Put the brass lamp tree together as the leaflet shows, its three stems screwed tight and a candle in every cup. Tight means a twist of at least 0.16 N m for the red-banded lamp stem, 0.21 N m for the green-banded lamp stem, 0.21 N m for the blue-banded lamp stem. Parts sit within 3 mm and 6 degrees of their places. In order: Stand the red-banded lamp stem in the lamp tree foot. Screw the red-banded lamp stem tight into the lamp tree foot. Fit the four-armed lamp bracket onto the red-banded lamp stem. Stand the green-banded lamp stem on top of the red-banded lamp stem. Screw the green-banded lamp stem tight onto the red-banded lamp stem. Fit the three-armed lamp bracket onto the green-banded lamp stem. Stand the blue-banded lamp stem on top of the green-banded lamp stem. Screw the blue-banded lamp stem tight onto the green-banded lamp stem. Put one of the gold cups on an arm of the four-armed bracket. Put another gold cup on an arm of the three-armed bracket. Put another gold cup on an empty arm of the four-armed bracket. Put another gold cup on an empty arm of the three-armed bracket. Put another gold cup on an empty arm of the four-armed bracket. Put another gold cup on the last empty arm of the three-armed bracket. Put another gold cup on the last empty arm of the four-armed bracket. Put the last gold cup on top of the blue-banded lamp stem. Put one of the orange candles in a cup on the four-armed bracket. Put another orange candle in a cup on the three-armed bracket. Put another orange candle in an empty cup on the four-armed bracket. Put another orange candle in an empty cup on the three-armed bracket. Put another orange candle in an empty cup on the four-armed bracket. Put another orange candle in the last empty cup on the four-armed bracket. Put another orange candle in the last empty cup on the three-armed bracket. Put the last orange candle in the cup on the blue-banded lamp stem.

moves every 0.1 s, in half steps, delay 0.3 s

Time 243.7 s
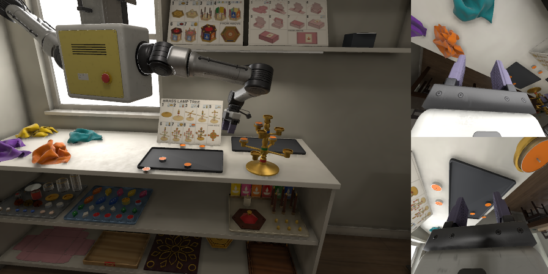C520 R522603547480597486557500418052e552524482 L315547602500600500595500532052e275452549

R401558442499454502500
R404562439499458502500e484550528
R407564437500462500500
R417558445500468500500
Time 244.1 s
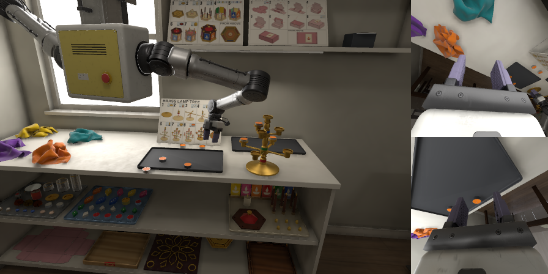C520 R500614535486597479583500444052e550533486 L315547602500600500595500532052e275452549

R432548452499476502500
R458530469500486500500
R482512485500494500500
R497502497
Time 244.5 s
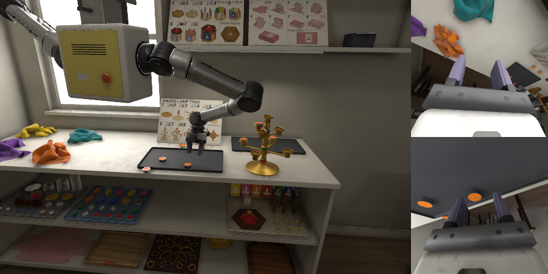C520 R482627523491597476594500465052e545545491 L315547602500600500595500532052e275453549

hold
hold
R500512500
R500524500
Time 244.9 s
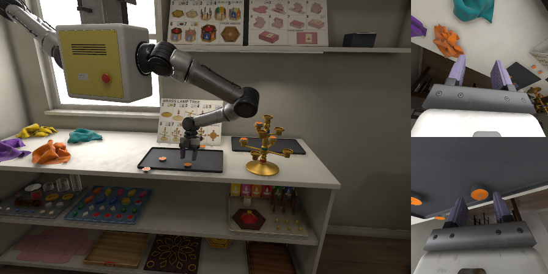C520 R480628521491597476595500468052e544547492 L315547602500600500595500532052e275453549

R500530500
R500528500
R500522500
R500516500
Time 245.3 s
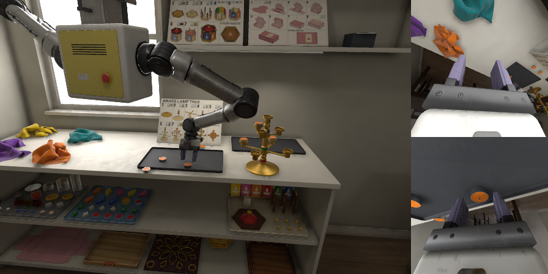C520 R480632521491597476595500467052e543549492 L315547602500600500595500532052e275453549

hold
hold
hold
R500500500500500500481
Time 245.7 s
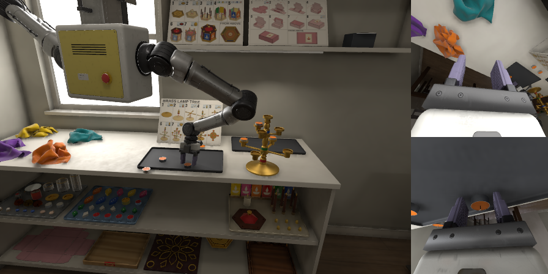C520 R480636521491597476595500467052e542550493 L315547602500600500595500532052e275453549

hold
hold
hold
hold
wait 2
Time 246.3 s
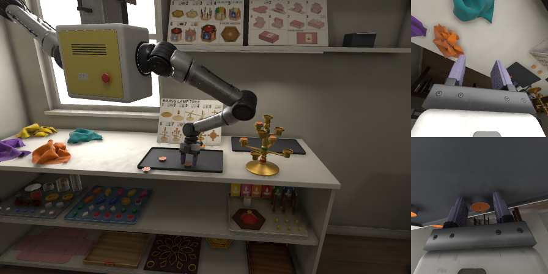C520 R480636521491597476595500467042e542550493 L315547602500600500595500532052e275453549

hold
R507488504500502500500
R520468511500504500500
R545452523500506500500
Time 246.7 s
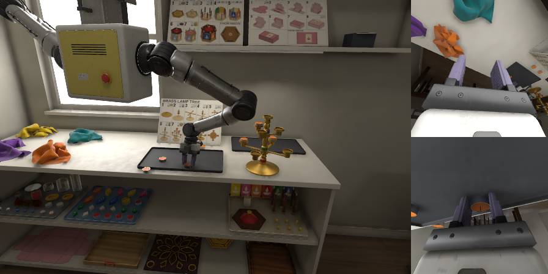C520 R480636521491597476595500467037e542550493 L315547602500600500595500532052e275453549

R573444535500512500500
R590442545500516500500
R597442549498520499500
R599440552500522500500
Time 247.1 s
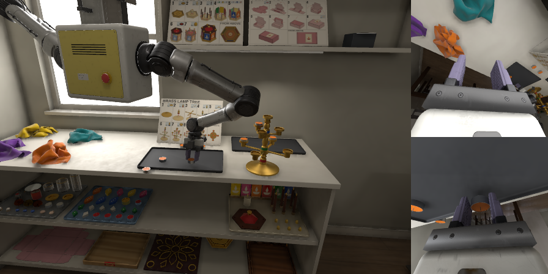C520 R491625527490597476592500461037e546542490 L315547602500600500595500532052e275453549

R599440552500522500500
R599442550500522500500
R599442552500524500500
R599442552501526498500
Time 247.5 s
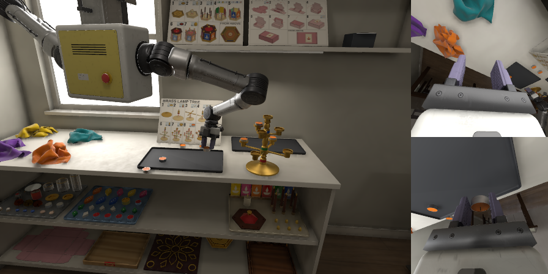C520 R512613538486597478585500447037e551529485 L315547602500600500595500532052e275453549

R596440553501526498500
R594438552500526500500
R593436550500524500500
R596434540500524500500
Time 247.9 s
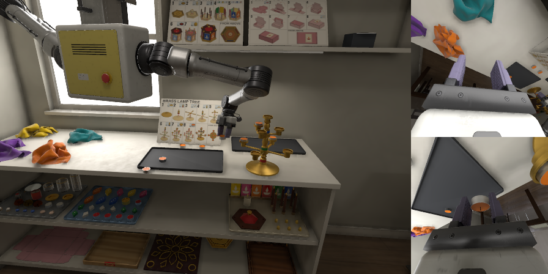C520 R533600549482597481573500432037e552523483 L315547602500600500595500532052e275453549

R599432527498524499500
R604434509499524497500
R607438496501522498500
R609446477500520500500e504476495
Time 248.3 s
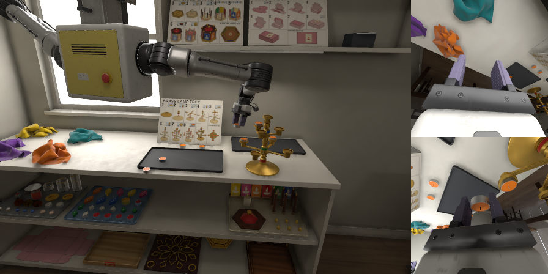C520 R551587556479596484561500421037e553520485 L315547602500600500595500532052e275453549

R609456463500518500500
R603468444501516498500
R591484423501512498500
R574502404
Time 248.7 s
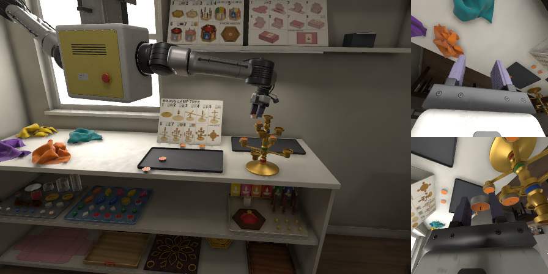C520 R577574551477597488547501412037e553515484 L315547602500600500595500532052e275453549

R555518392498502499500
R536526398
R520526416
R509518446
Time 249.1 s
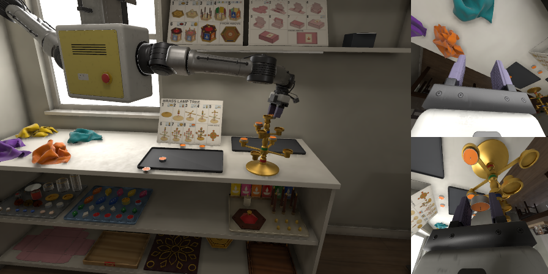C520 R591575533477597489544500410037e553512475 L315547602500600500595500532052e275453549

R502508475
hold
hold
hold
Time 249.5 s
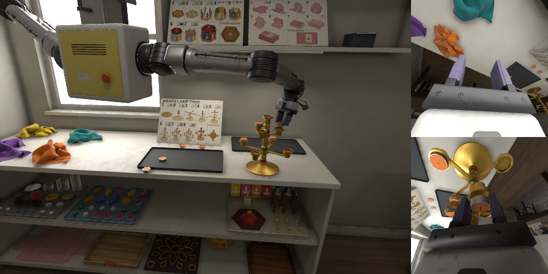C520 R593579520477597489544500410037e552509468 L315547602500600500595500532052e275453549

R499506502
R499514502
R499516502
R499512502
R500510500
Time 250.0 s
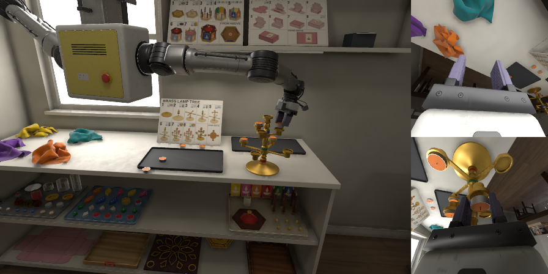C520 R593581520477597489544500410037e552510468 L315547602500600500595500532052e275453549

R500510500
R500508500
hold
hold
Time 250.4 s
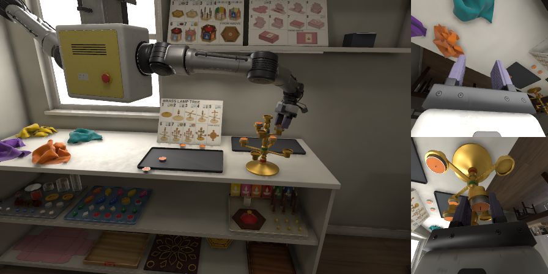C520 R593583520477597489544500410037e552511469 L315547602500600500595500532052e275453549

R500500500500500500515
hold
hold
hold
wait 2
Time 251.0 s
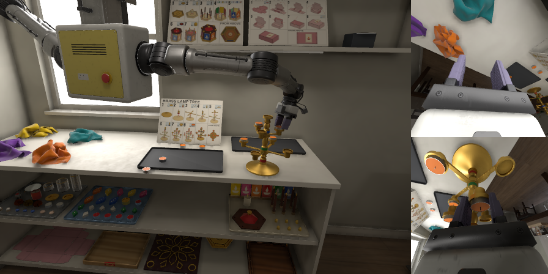C520 R593583520477597489544500410044e552511469 L315547602500600500595500532052e275453549

R499496502
R497482508
R496468520500502500500
R487466546500504500500
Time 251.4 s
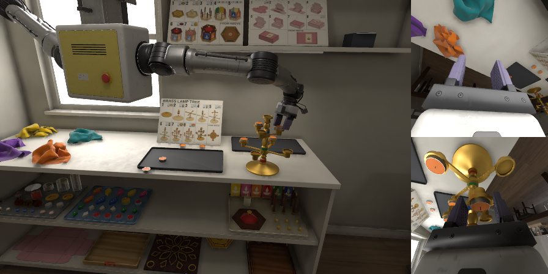C520 R593582521477597489544500410052e552511469 L315547602500600500595500532052e275453549

R475472574500506500500
R462480595500508500500
R451490604500512500500
R438506604500514500500e504518558
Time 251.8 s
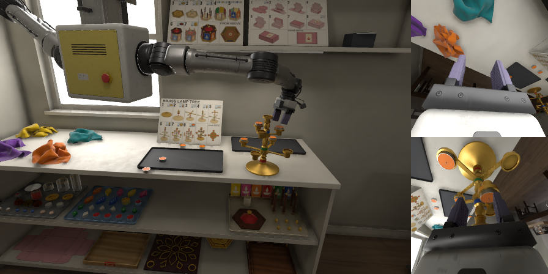C520 R590576530476597489541500409052e553511472 L315547602500600500595500532052e275453549

R428520596500514500500e501516553
R419534585500514500500
R413546572500514500500
R406552560502514501500
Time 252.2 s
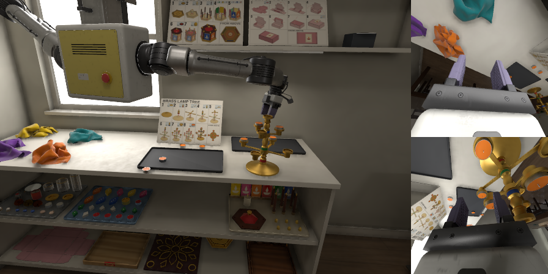C520 R576578554476597492531500405052e553515484 L315547602500600500595500532052e275452549

R403556550502516501500
R402560541500516500500
R399564536500516500500
R399564530500516500500e492526529
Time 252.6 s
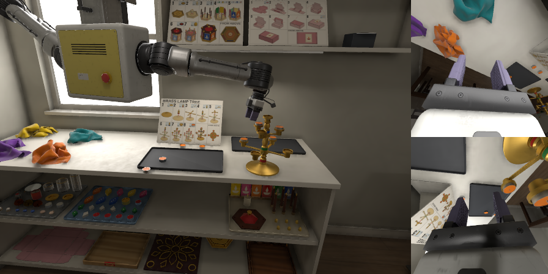C520 R558588565475597494522500402052e552521491 L315547602500600500595500532052e275452549

R401566526500516500500
R404564529502514501500
R402570529501514503500
R402570529499514502500
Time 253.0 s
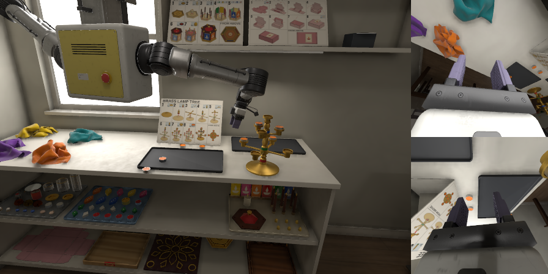C520 R534603573475597497509500400052e551528497 L315547602500600500595500532052e275452549

R403570531500514500500
R405570532500512500500
R408568529500510500500
R424556525502508501500e469540542
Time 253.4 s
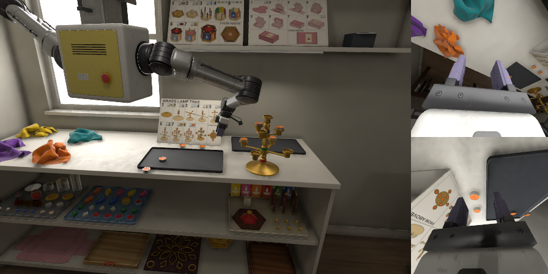C520 R516616579474597500500500400052e546538506 L315547602500600500595500532052e275452549

R445544520502506501500
R473522510
R489508503
R500500500
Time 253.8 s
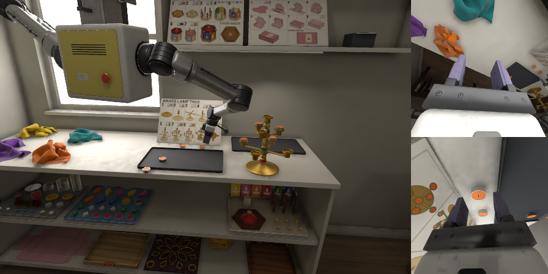C520 R500629584474596502493500400052e539548515 L315547602500600500595500532052e275453549

hold
R500500500
R500510500
R500522500
R500530500
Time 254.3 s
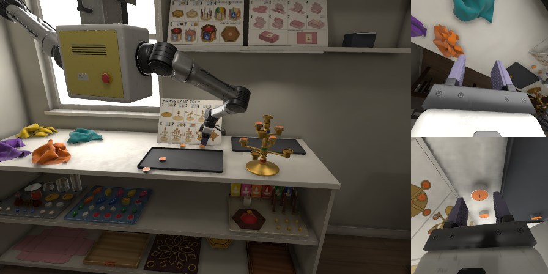C520 R499630584474596502493500400052e538548516 L315547602500600500595500532052e275453549

R500530500
R501522498
R500514500
hold
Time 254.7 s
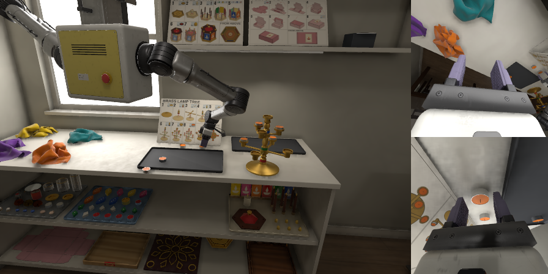C520 R499635584474596502493500400052e536551517 L315547602500600500595500532052e275453549

hold
hold
hold
R500500500501500498481
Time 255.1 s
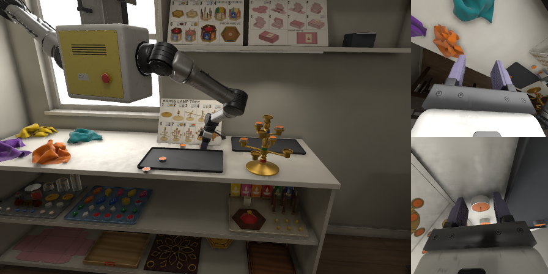C520 R499637584474596502493500400052e536552517 L315547602500600500595500532052e275453549

hold
hold
hold
hold
hold
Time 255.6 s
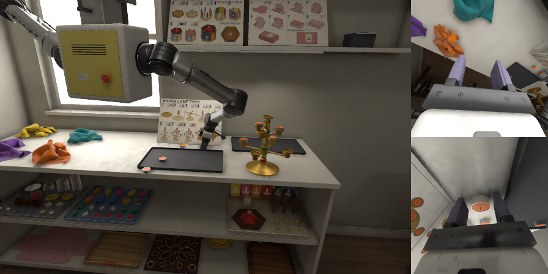C520 R499637584474597502493500400052e536552517 L315547602500600500595500532052e275453549

hold
hold
hold
hold
R503486499
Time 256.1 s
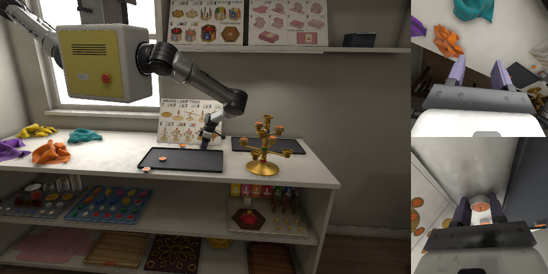C520 R499637584474597502493500400037e536552517 L315547602500600500595500532052e275453549

R507460498
R528438497
R560426490
R588430483
R606442480
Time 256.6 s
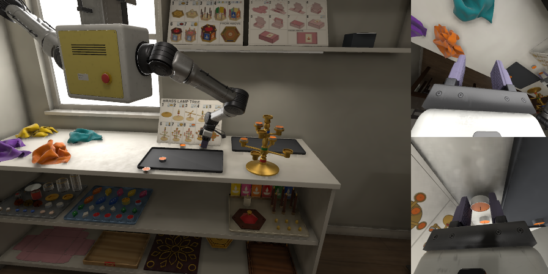C520 R500632584475597502493501400037e539548515 L315547602500600500595500532052e275453549

R612454480e527454463
R614458479
R616458480
R615460477
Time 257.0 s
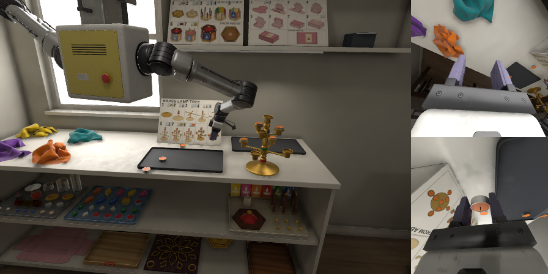C520 R522617580474597502493500400037e546538506 L315547602500600500595500532052e275453549

R614458473
R613458466
R611460459
R606462453
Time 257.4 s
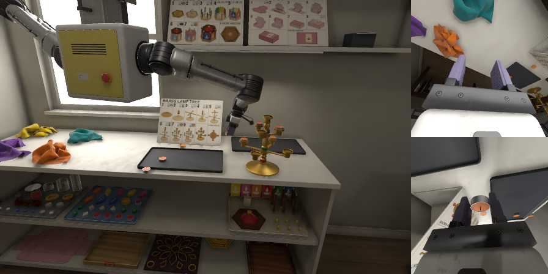C520 R547608575474597502493501400037e549531499 L315547602500600500595500532052e275452549

R606462447
R604464442e509478484
R603468437e507478485
R600470434e507484492
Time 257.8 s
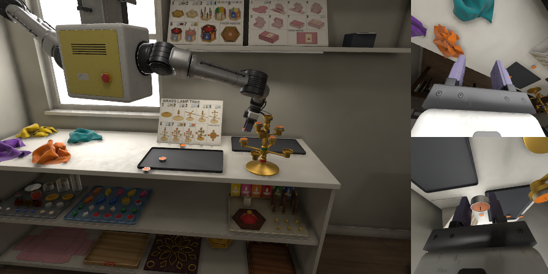C520 R570599565474597502493501400037e551527493 L315547602500600500595500532052e275452549

R596472427
R594476422
R588482413498502499500
R577490408
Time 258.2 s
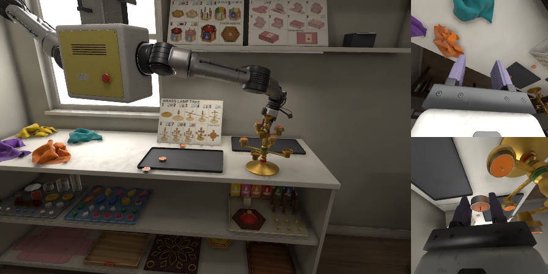C520 R588593553474597502493501400037e552523491 L315547602500600500595500532052e275453549

R561500398
R541514389
R513530386500498500500
R483542393
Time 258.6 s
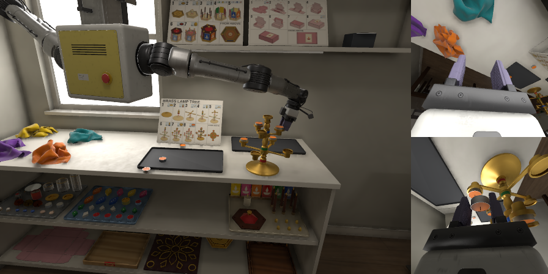C520 R606590534474597502492500400037e552523489 L315547602500600500595500532052e275453549

R465544415500500500500
R459538438
R468526462
R485512482
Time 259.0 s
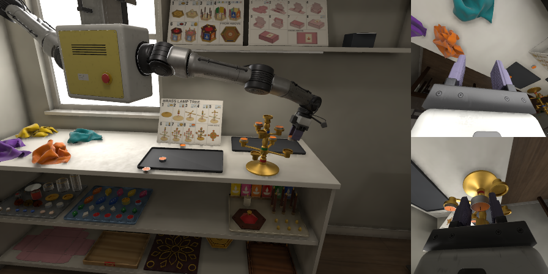C520 R607597511474597502493500400037e552520474 L315547602500600500595500532052e275453549

hold
hold
hold
R499506502
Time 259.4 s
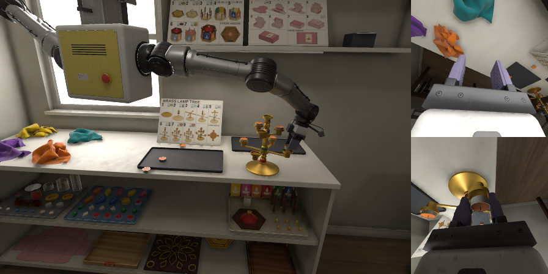C520 R602601504474597502493500400037e551517469 L315547602500600500595500532052e275453549

R501514504
R501516503
R500512500
R501510498
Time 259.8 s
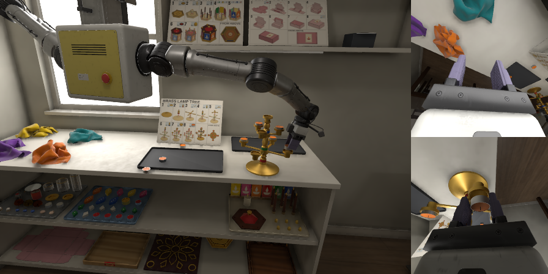C520 R602603504474597502493500400037e551518469 L315547602500600500595500532052e275453549

R500512500
hold
hold
hold
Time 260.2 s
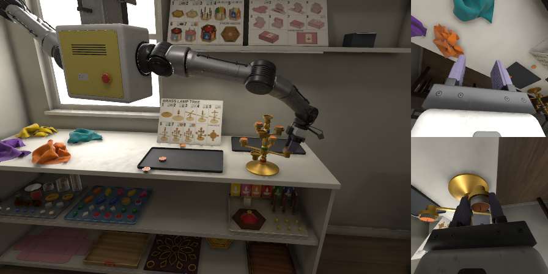C520 R602605504474597502493500400037e551520471 L315547602500600500595500532052e275453549

R500500500500500500515
hold
hold
hold
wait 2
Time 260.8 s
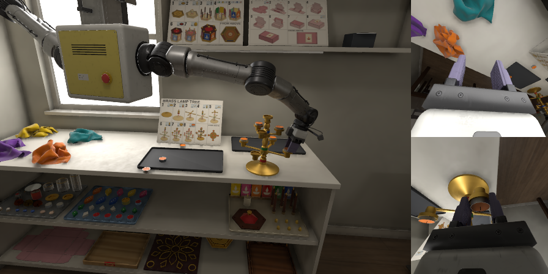C520 R602606504474597502493500400039e551520471 L315547602500600500595500532052e275453549

R502494501
R503474505
R507454517
R515450545500498500500
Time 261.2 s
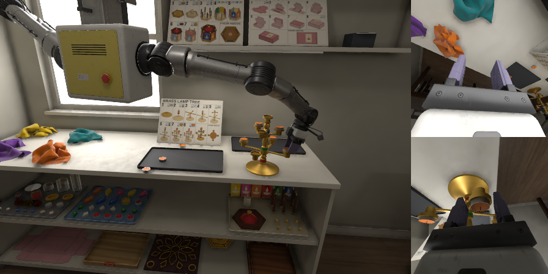C520 R602606504474597502493500400052e551520471 L315547602500600500595500532052e275453549

R521458577500494500500e506514552
R518470603500494500500
R510478617500494500500
R490492619500492500500
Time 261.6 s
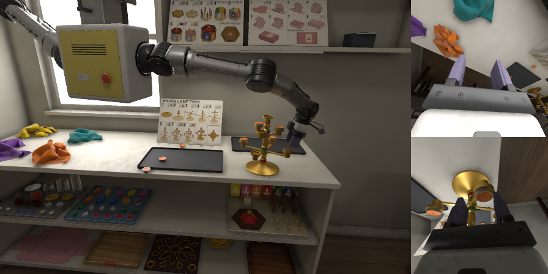C520 R605596513474597501495500400052e552519475 L315547602500600500595500532052e275453549

R470498616500492500500
R445502602500492500500
R420504587500492500500
R403506569500492500500
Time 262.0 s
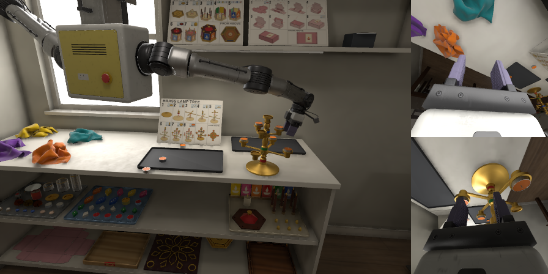C520 R604593535474596501499500400052e552525493 L315547602500600500595500532052e275452549

R393508557500492500500e503490478
R386510544500492500500e503486478
R382510537500492500500
R380510530499492502500
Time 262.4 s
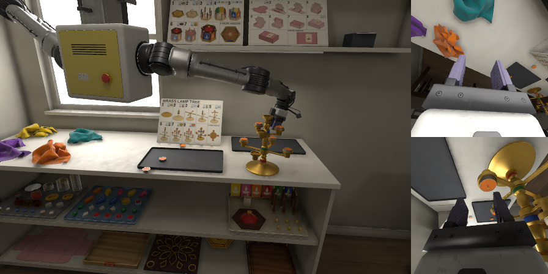C520 R587594553474597499505500400052e552524491 L315547602500600500595500532052e275453549

R377510527501492503500
R376510524501492503500
R377512522500492500500
R379516523500494500500
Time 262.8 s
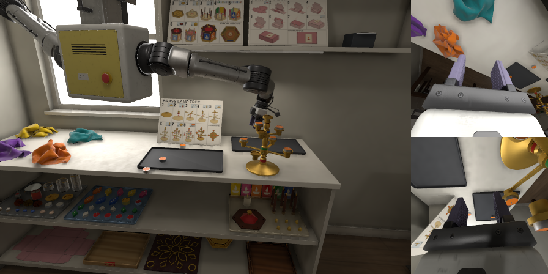C520 R559596562475597497512500401052e552524489 L315547602500600500595500532052e275452549

R379522521499494502500
R380528523499494502500e492524537
R384534527
R389538530
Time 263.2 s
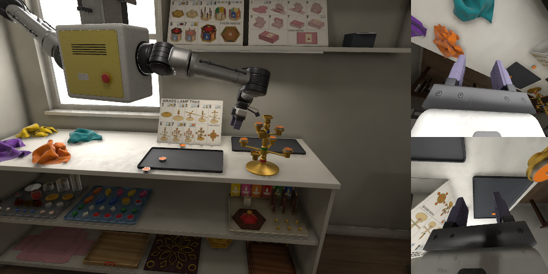C520 R533600567475597495517500401052e551528492 L315547602500600500595500532052e275452549

R389544530
R390548533
R391552535
R395554537
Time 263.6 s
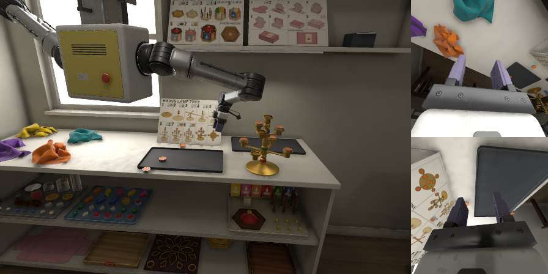C520 R512606572475597495519500402052e547536503 L315547602500600500595500532052e275453549

R397554537e450550568
R399556538e444550568
R403554537e441550563
R418546530e446542549
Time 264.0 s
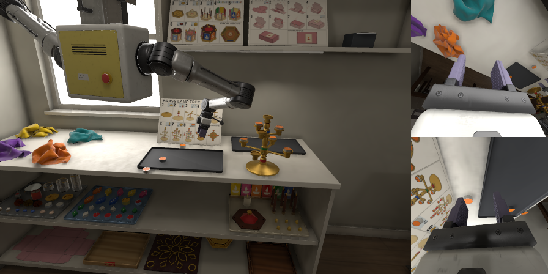C520 R486619581475597495519499402052e538547517 L315547602500600500595500532052e275452549

R442532523502500501500
R472518514
hold
hold
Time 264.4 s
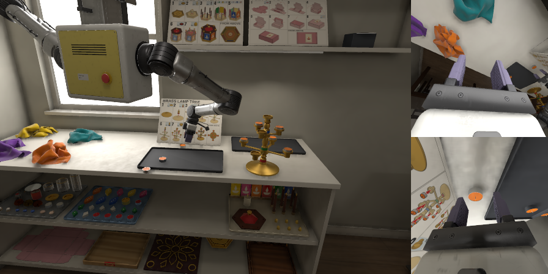C520 R470628587475597495519499402052e527556528 L315547602500600500595500532052e275452549

hold
R500510500
R501524498
R499530497
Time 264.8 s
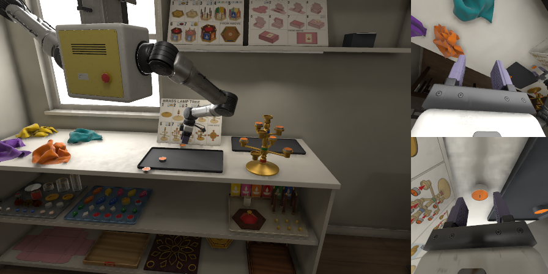C520 R468630588475597495519500402052e526557529 L315547602500600500595500532052e275452549

R498528499
R500520500
R502514501
R500508500
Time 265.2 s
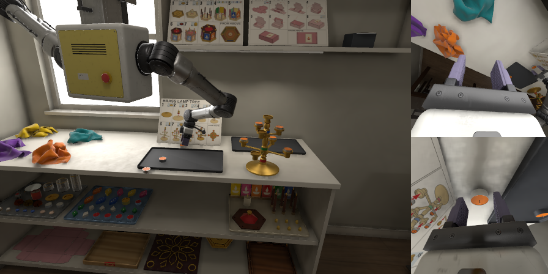C520 R468634588474597495519500402052e524559529 L315547602500600500595500532052e275452549

hold
R500500500
hold
R500500500500500500481
